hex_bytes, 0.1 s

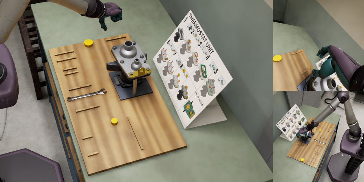R -56 1046 1291, 13 98 15, 60 -20 78, 53, tips 15 14 124, 23 83 125, 6 83 125, -10 40 65, -21 39 59. Base. Camera 2104, 4 75 66, 100 -5 0

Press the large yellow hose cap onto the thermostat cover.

9047D88F584C7EE9346A1800800800800800800800800800800800800800800800800800800
